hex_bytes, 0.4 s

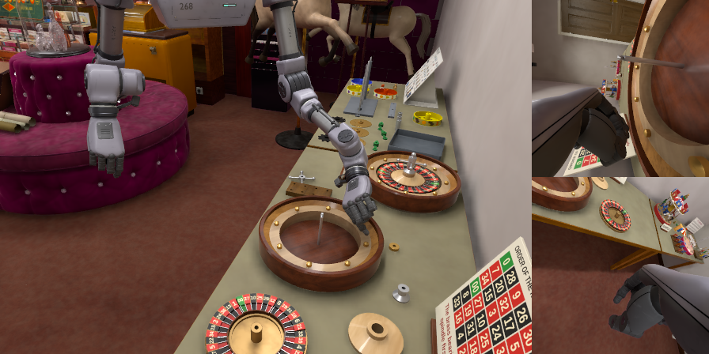R -391 456 791, -32 93 21, 42 33 -85, 10, tips 15 29 124, 22 64 126, 5 44 74, -11 40 66, -27 38 59. L 276 585 718, 46 67 -59, 63 23 74, 0, tips 26 -48 84, 21 -52 126, 5 -44 77, -11 -40 73, -27 -38 64. Base. Camera 686, 1 51 86, 100 -2 0

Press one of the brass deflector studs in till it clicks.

800800800800800800E5C8008008008008008008008008008008008008008008007A37D076C80F85E824FFF7E18217EC7FE83E7F78008067EC8017F67D47FD7FE7EE800800800
